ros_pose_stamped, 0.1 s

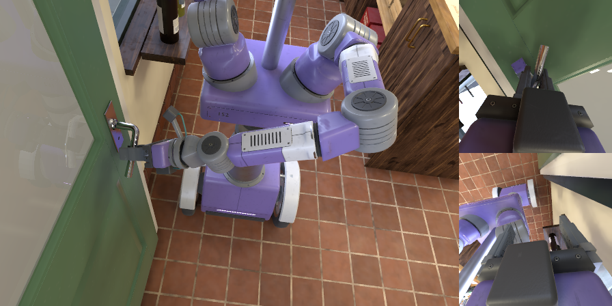R 135 -285 1241, 0 0 -100, 0 -100 0, 94. L 369 -321 982, -11 -92 -39, 70 -35 63, 21. Camera 758 -108 1628, -55 2 -83, -10 99 9
right_pose: {position: {x: 0.1346, y: -0.2849, z: 1.2412}, orientation: {x: -1.000, y: 0.000, z: 0.000, w: 0.000}}
right_gripper: {position: 0.0940}
left_pose: {position: {x: 0.3686, y: -0.3209, z: 0.9817}, orientation: {x: 0.781, y: 0.287, z: -0.250, w: 0.495}}
left_gripper: {position: 0.0215}

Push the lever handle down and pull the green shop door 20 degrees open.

right_pose: {position: {x: 0.1339, y: -0.2851, z: 1.2413}, orientation: {x: -1.000, y: 0.000, z: 0.000, w: 0.000}}
left_pose: {position: {x: 0.3646, y: -0.2808, z: 0.9718}, orientation: {x: 0.791, y: 0.272, z: -0.273, w: 0.474}}
left_gripper: {position: 0.0005}
